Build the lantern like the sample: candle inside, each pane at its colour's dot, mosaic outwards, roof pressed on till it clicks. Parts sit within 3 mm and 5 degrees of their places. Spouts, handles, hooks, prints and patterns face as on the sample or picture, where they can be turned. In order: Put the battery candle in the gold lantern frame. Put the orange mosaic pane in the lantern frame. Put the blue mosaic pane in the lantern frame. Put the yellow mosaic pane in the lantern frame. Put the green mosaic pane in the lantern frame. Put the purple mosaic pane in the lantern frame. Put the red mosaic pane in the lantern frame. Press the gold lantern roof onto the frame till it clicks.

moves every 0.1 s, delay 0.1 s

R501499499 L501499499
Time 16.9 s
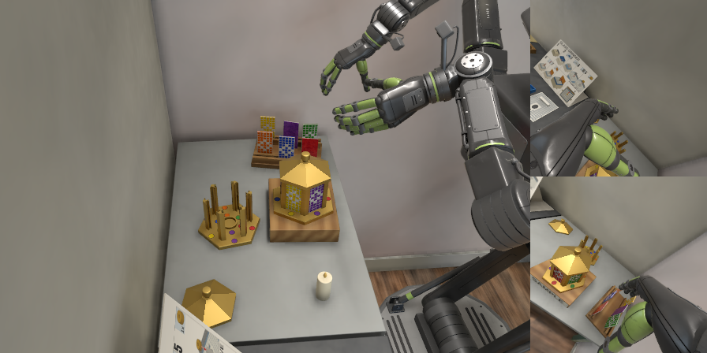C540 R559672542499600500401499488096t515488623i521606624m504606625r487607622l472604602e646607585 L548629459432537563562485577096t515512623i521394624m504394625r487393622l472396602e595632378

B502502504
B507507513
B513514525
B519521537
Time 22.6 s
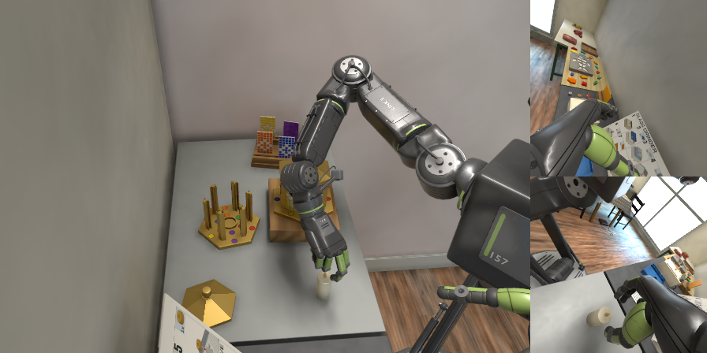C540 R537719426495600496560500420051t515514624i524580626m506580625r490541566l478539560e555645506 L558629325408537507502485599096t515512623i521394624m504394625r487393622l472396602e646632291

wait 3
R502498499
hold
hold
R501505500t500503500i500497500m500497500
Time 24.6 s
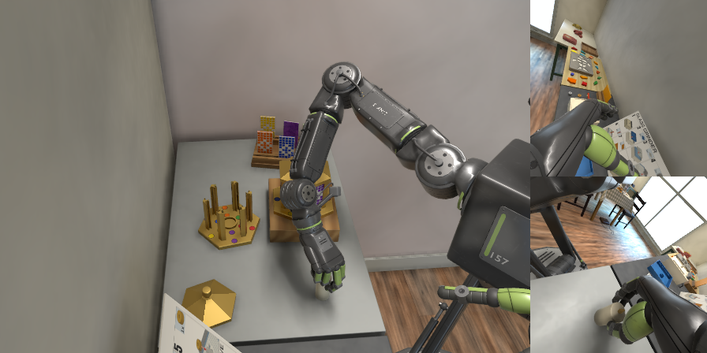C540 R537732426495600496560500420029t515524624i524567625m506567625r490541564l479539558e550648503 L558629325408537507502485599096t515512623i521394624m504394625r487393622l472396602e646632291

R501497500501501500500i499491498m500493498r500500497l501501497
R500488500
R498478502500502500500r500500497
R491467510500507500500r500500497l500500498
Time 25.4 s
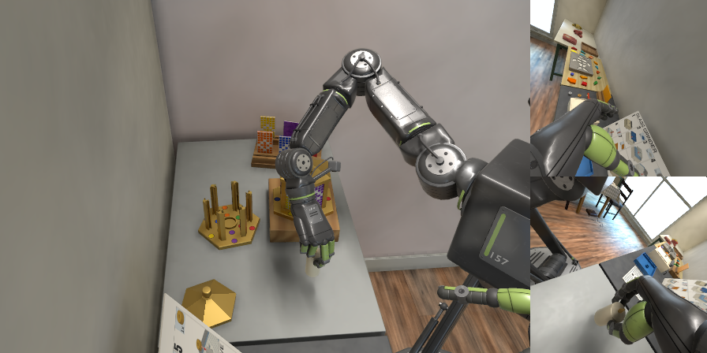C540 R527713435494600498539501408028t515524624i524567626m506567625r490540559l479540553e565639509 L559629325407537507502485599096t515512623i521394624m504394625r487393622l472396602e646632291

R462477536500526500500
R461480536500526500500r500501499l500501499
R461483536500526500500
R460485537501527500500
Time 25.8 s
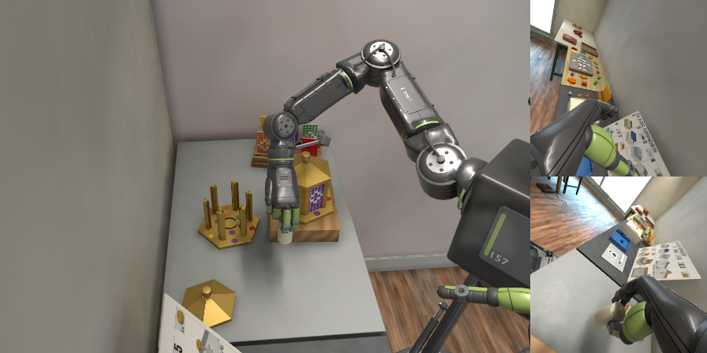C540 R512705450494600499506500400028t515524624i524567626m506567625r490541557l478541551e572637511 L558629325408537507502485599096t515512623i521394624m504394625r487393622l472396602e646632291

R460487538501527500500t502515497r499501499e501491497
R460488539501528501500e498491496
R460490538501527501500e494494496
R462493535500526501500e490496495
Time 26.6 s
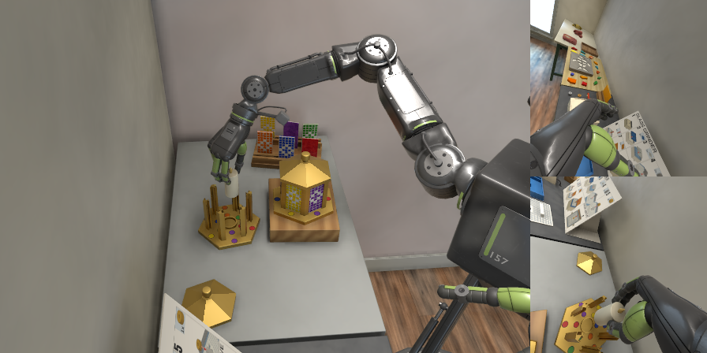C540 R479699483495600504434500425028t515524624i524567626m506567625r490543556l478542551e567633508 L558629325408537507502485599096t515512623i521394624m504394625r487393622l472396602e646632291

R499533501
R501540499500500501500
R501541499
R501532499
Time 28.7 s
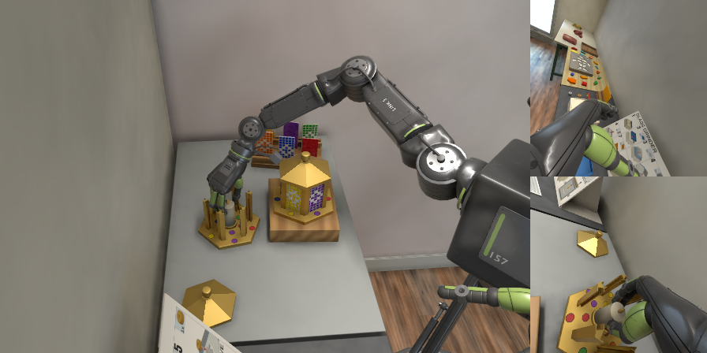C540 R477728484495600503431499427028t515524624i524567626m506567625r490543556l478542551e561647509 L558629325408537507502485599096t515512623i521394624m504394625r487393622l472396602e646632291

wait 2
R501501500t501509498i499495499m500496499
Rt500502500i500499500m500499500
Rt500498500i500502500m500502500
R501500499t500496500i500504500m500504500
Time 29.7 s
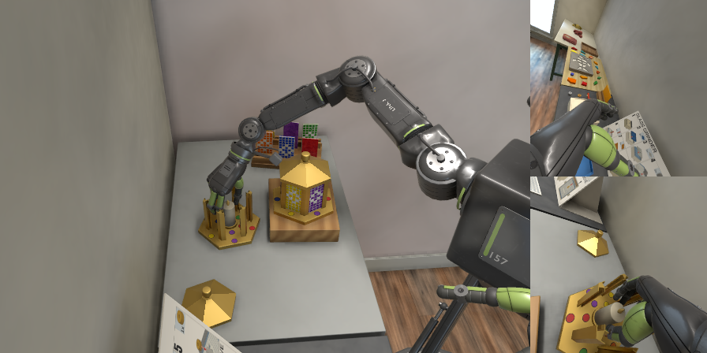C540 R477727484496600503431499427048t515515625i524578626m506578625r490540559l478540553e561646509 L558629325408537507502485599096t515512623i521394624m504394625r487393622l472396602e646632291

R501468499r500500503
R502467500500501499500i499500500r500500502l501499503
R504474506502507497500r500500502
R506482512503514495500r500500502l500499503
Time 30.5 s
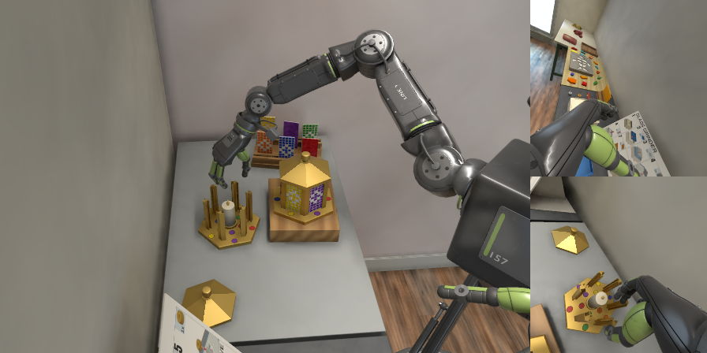C540 R483709495513599508408514464047t515516625i523578626m506578625r490540565l479539559e566625504 L559629325407537507502485599096t515512623i521394624m504394625r487393622l472396602e646632291

R512493529502531493500
R512495530502531494500
R512495532503532494500
R512496532503531495500e491487484
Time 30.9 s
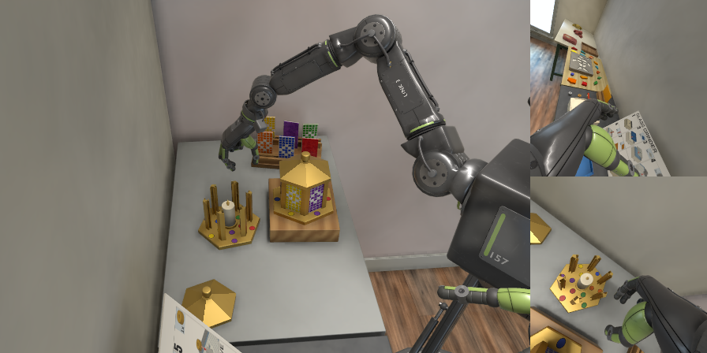C540 R489707508525597501404525511047t515516625i523578626m506578625r490540566l478539560e563614495 L558629325408537507502485599096t515512623i521394624m504394625r487393622l472396602e646632291

R512497532503531496500e490491486
R512498532504531497500e488494487
R512498532506530498500e486496487
R511499532507530497500
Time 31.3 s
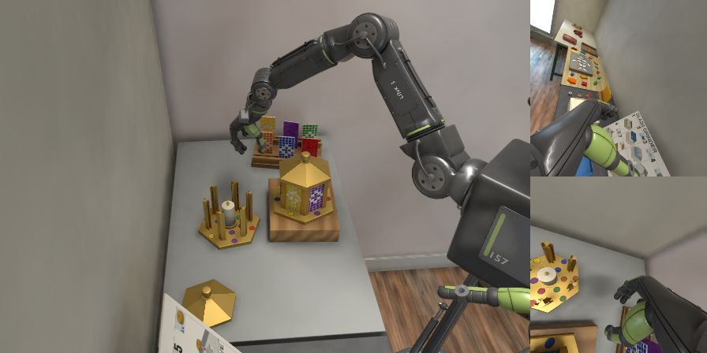C540 R494706523529596494421527554047t515516625i523578626m506578625r490540566l478539560e559611489 L558629325408537507502485599096t515512623i521394624m504394625r487393622l472396602e646632291

R510500532507530497500
R510502533509529497500
R509502532510528495500
R508502532511528494500e474521494
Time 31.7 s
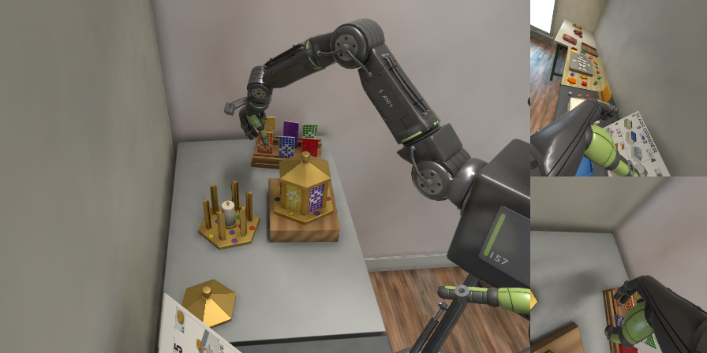C540 R498707537531595492454522586047t515516625i523578626m506578625r490540566l478539560e548614483 L558629325408537507502485599096t515512623i521394624m504394625r487393622l472396602e646632291

R507504532512527493500
R507506531512527492500
R505507529512525491500
R504507526511521490500
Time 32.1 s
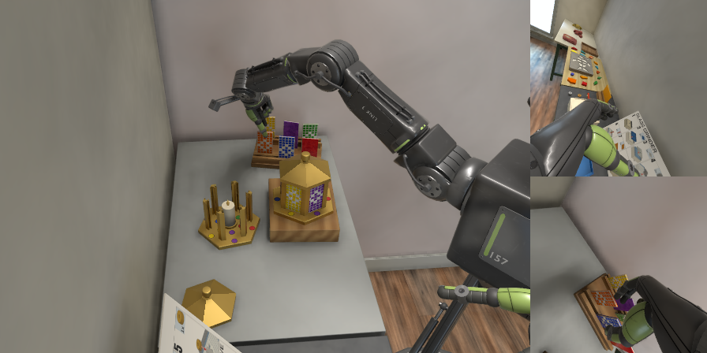C540 R501710549538592494490511599047t515516625i523578626m506578625r490540566l478539560e539624483 L558629325408537507502485599096t515512623i521394624m504394625r487393622l472396602e646632291

R504507519508516492500
R504507512505511495500
R503503506
R502499501501501499500
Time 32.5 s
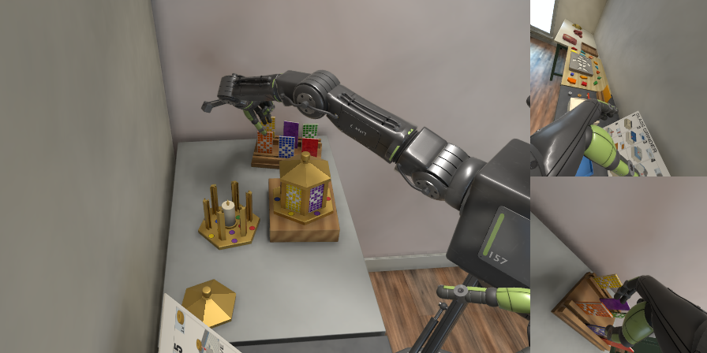C540 R503713557547588493513500599047t515516625i523578626m506578625r490540566l478539560e533646488 L558629325408537507502485599096t515512623i521394624m504394625r487393622l472396602e647632291

R501498499
hold
hold
R502505499t500505500i500494500m500495500
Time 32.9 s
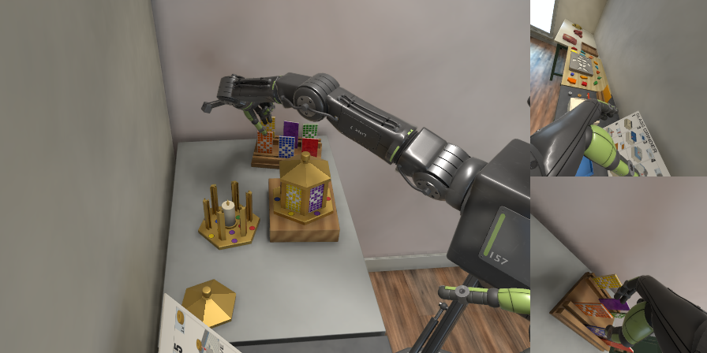C540 R503713557547588494513500599047t515516625i523578626m506578625r490540566l478539560e533647488 L558629325408537507502485599096t515512623i521394624m504394625r487393622l472396602e647632291

R502511498499500501500
R502513499t500505500i500494500m500495500
R501512499t500505500i500494500m500495500
R502508499t500505500i500494500m500495500
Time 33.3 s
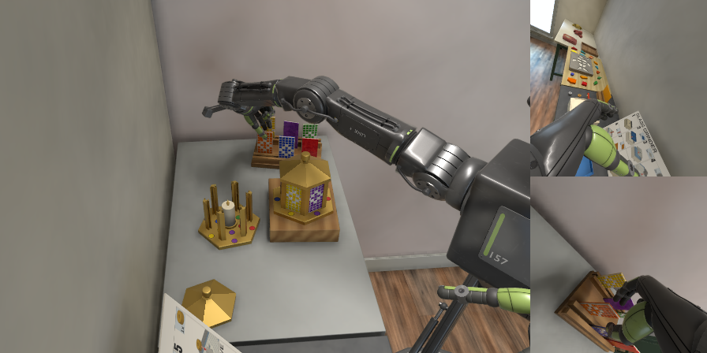C540 R503719557547588493513501599036t515521625i523571626m506572625r490540566l478539560e533650489 L558629325408537507502485599096t515512623i521394624m504394625r487393622l472396602e646632291

R502503499t500505500i500494500m500495500
R502500499t500505500i500494500m500495500
Rt500505500i500494500m500495500
Rt500505500i500494500m500495500
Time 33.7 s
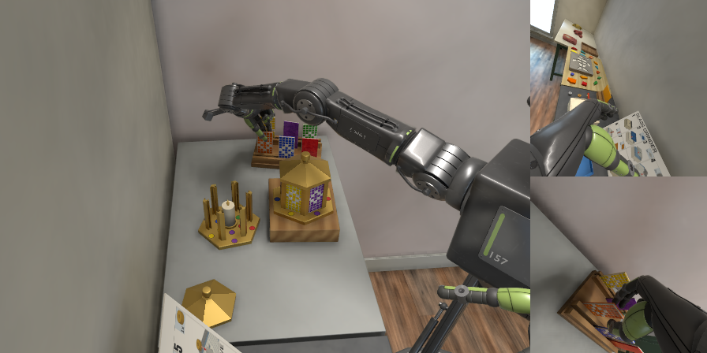C540 R503720557547588493513501599023t515527625i523564626m506566626r490540566l478539560e533650489 L558629325408537507502485599096t515512623i521394624m504394625r487393622l472396602e646632291

Rt500505500i500493500m500495500
Rt500505500i500493500m500495500
Rt500505500i500493500m500495500
Rt500506500i500493500m500494500
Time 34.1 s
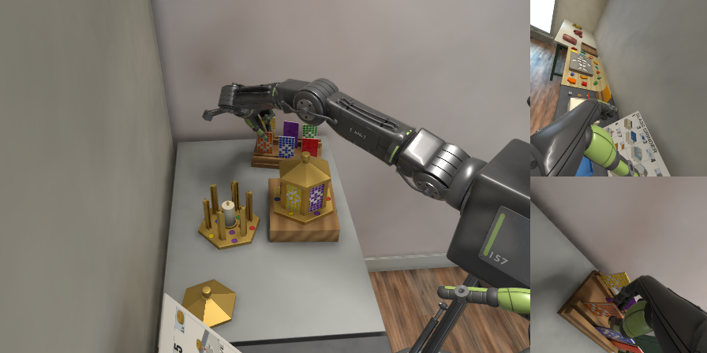C540 R503720557547588493513501599010t516533625i524556626m506560626r490540566l478539560e533650489 L558629325408537507502485599096t515512623i521394624m504394625r487393622l472396602e646632291

Rt499506500m500494500
Rt499506500i500496499m500494500
Rt500501500m500494500
Rt501505498i499494498m500499499
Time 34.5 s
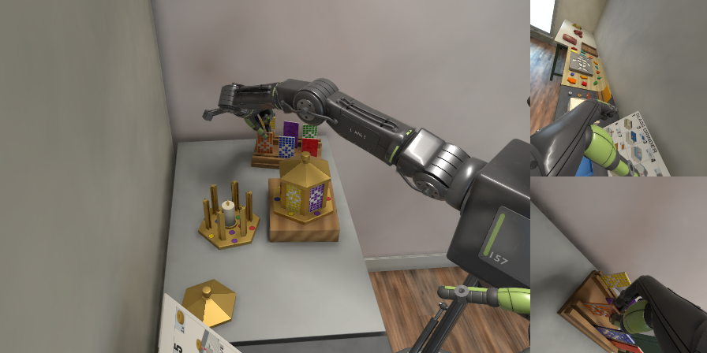C540 R503720557547588493513501599002t515536626i524553626m506554626r490540566l478539560e533650489 L558629325408537507502485599096t515512623i521394624m504394625r487393622l472396602e646632291

Rt501510496i498492497m500498497r500501498l501501498
Rt501513496m500499498r500500497
Rt501511497l501501497
Rr500500497l501500497
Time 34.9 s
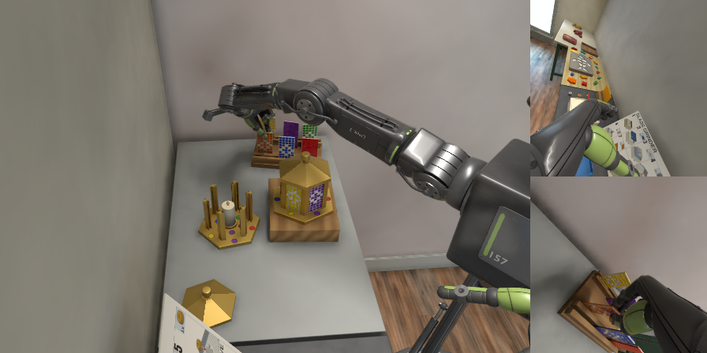C540 R503720557547588493513501599001t515537625i524552626m506554625r490540564l479540558e533650489 L558629325408537507502485599096t515512623i521394624m504394625r487393622l472396602e646632291

Ri498493498m500497499r500500497
Rr500500497l500500498
Rr500500497l500500498
hold
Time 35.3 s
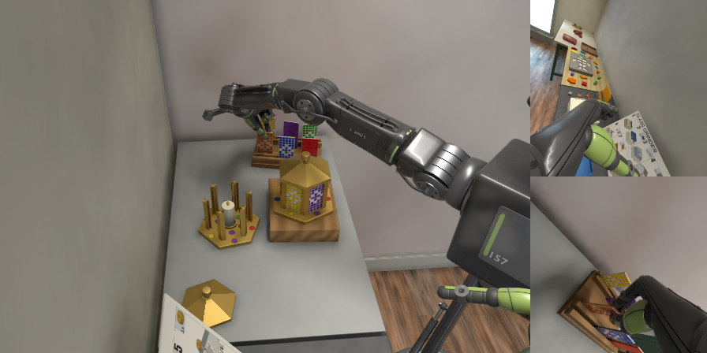C540 R503720557547588493513501599001t515537625i524551626m506553625r490540560l479540554e533650489 L558629325408537507502485599096t515512623i521394624m504394625r487393622l472396602e646632291

Rr500501497l500501498
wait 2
R502487499m500498499r500501498l500501498
R502475498500499500500
R500467496500496501500
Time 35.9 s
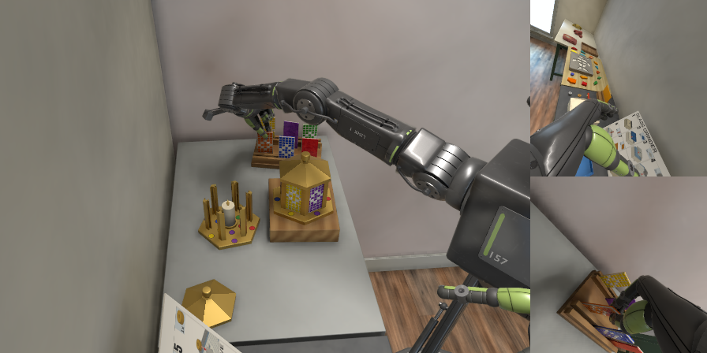C540 R503717557547588493513501599001t515537625i524551626m506554625r490541557l478541552e533646488 L558629325408537507502485599096t515512623i521394624m504394625r487393622l472396602e646632291

R500466493499492502500r499502499
R498469487498484502500e505455483
R497475482497477503500e510451481
R495480479496472503500e516454484
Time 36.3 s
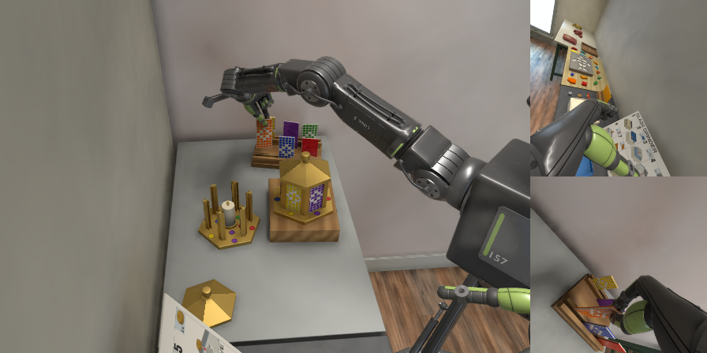C540 R502705554545589498499502600001t515537625i524551626m507554625r490543556l478541551e535632483 L558629325407537507502485599096t515512623i521394624m504394625r487393622l472396602e647632290

R495483479495470502500t503511496m499496498e520461489
R495485478495469502500
R495487478495470501500
R494488478496470501500
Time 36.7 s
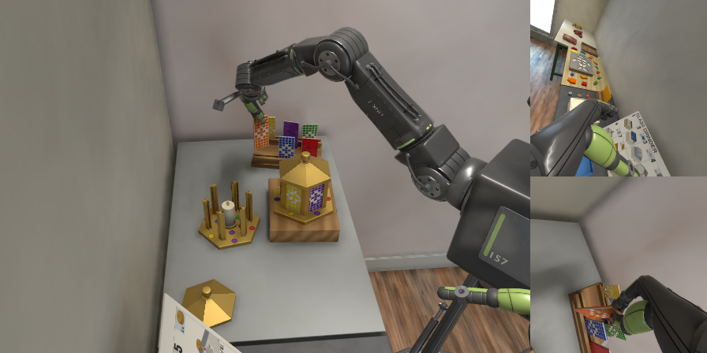C540 R498698544539591513450509586001t515537625i524551626m506554625r490543556l478542551e546610477 L558629325408537507502485599096t515512623i521394624m504394625r487393622l472396602e646632291

R494490479497469501500
R494491479497469500500
R494491478497469499500e528492515
R494492478498469500500
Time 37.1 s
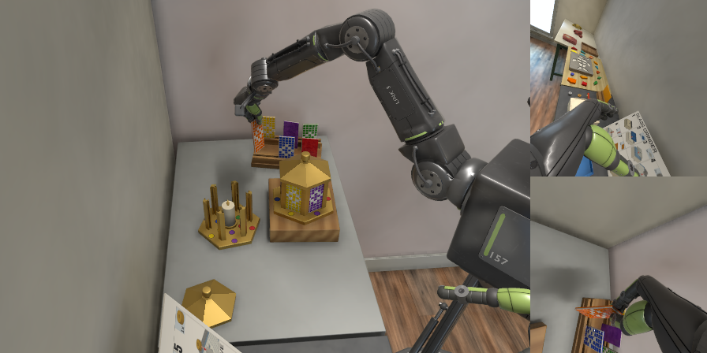C540 R495694535530592526416512554000t515537625i524551626m506554625r490543556l478542551e559604481 L558629325408537507502485599096t515512623i521394624m504394625r487393622l472396602e646632291

R494493479498470500500
R494493479499470499500
R494493480500469499500
R494494480500468500500
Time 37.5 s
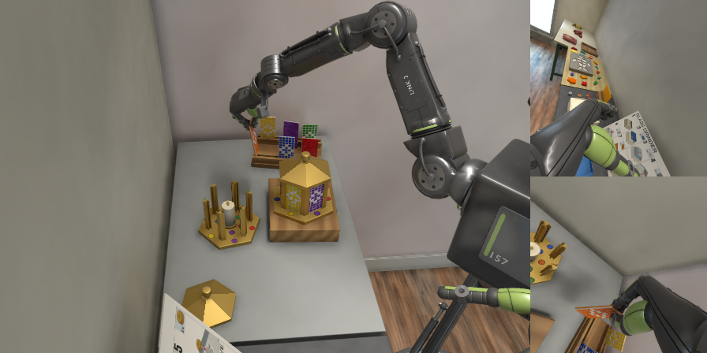C540 R491691527516592536401513510000t515537625i524551626m506554625r490543556l478542551e573607493 L558629325408537507502485599096t515512623i521394624m504394625r487393622l472396602e646632291

R494495479500468501500
R494495480500469501500e519531529
R493496480500469501500e513534526
R493497480500469502500e508537524
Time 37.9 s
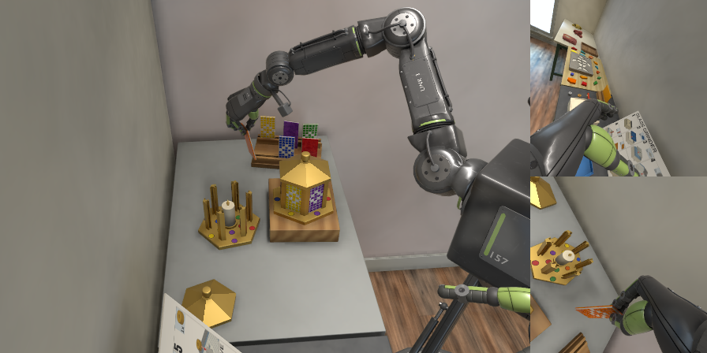C540 R488690519499592539406512469000t515537625i524551626m506554625r490543556l478542551e581616503 L559629326407537507502485599096t515512623i521394624m504394625r487393622l472396602e646632291

R493497481500468502500e503538520
R493497482501468503500
R493498481500469503500
R493498482499469503500
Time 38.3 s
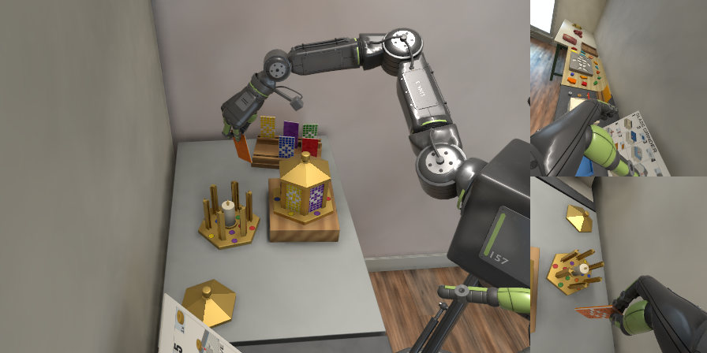C540 R483689510475591533435510424000t515537625i524551626m506554625r490543556l478542551e582636513 L559629325408537507502485599096t515512623i521394624m504394625r487393622l472396602e646632291

R493499483499469504500
R492500483499468504500
R492501483498469504500
R492502484497472504500
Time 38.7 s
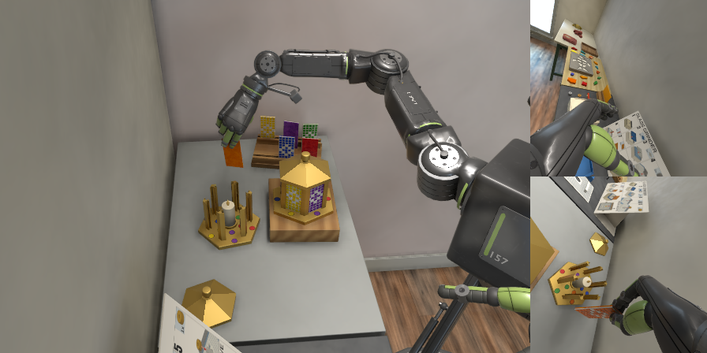C540 R479689502459590515477505403000t515537625i524551626m506554625r490543556l478542551e573649514 L559629325407537507502485599096t515512623i521394624m504394625r487393622l472396602e646632291

R493503487497476503500
R495504491498482502500
R498505493499488502500
R500503496499494501500
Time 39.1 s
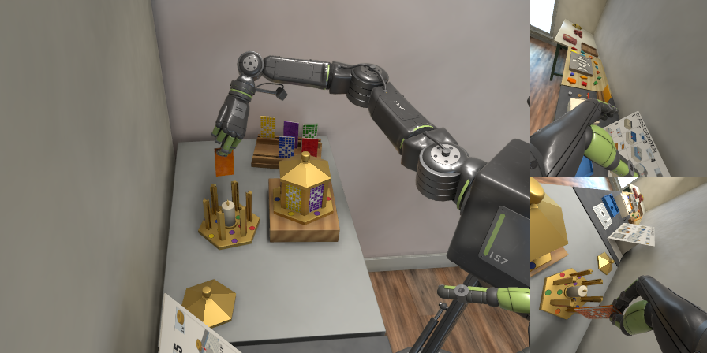C540 R475692496453588496510501400000t515537624i524551626m506554625r490543556l478542551e565654512 L558629325408537507502485599096t515512623i521394624m504394625r487393622l472396602e646632291

R501499499500498500500
hold
hold
hold
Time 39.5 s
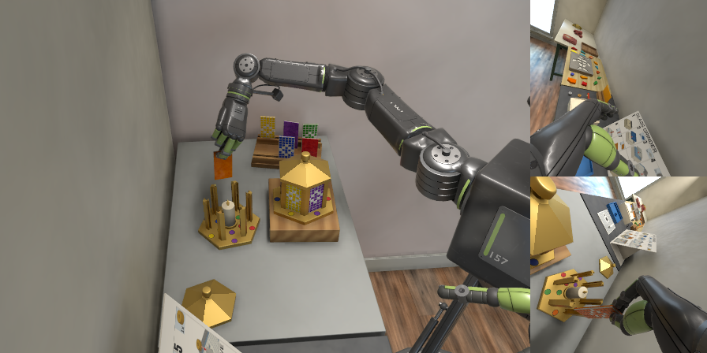C540 R475692496453588494513501401000t515537625i524551626m506554625r490543556l478542551e564654512 L559629325407537507502485599096t515512623i521394624m504394625r487393622l472396602e646632291

hold
R500499499
hold
R501499500
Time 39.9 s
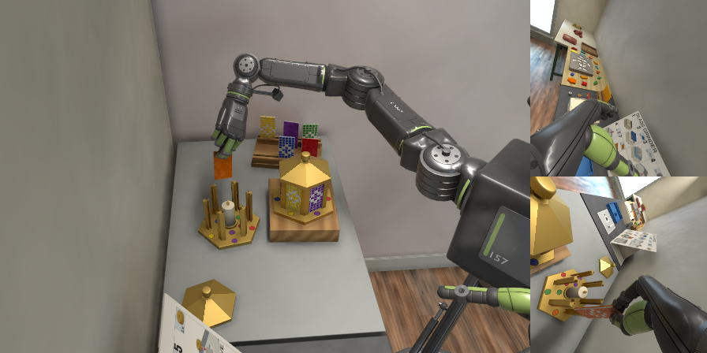C540 R475692496453588494513501401000t515537624i524551626m506554625r490543556l478542551e564654512 L558629325408537507502485599096t515512623i521394624m504394625r487393622l472396602e646632291

hold
hold
hold
R500499499497500499500
R499499499494501497500
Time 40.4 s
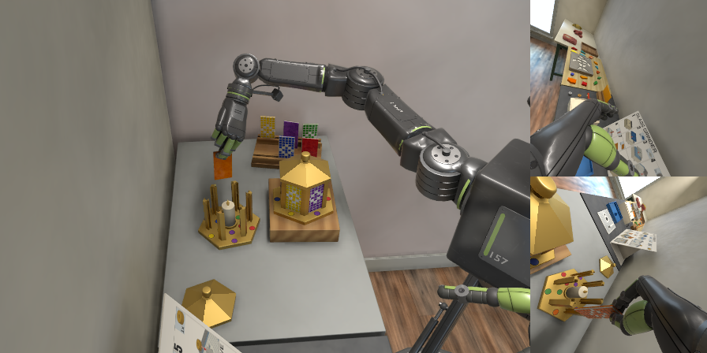C540 R475693496453588494513500401000t515537624i524551626m506554625r490543556l478542551e563655511 L558629325408537507502485599096t515512623i521394624m504394625r487393622l472396602e646632291

R499501499494501497500
R500502499496500498500
R501501499498500499500
R501499499
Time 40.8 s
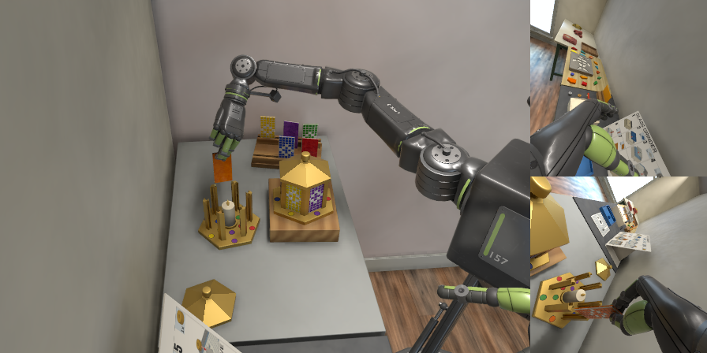C540 R474694496456589487512492401000t515537624i524551626m506554625r490543556l478542551e561656511 L558629325408537507502485599096t515512623i521394624m504394625r487393622l472396602e646632291

hold
hold
R501500499499499499500
R501503499
